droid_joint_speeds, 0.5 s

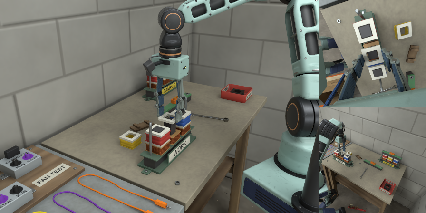R joints 35 27 88 112 -30 70 -50, 353 228 143, 1 0 -100, 91 41 0, 53. Torso joints 221. Base. Camera -319 717 530, 76 -51 -40, -56 -83 0

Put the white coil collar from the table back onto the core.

[-0.11, 0.08, -0.14, 0.12, -0.12, -0.15, 0.09, 0.65, 0.000, 0.000, 0.000, 0.000]
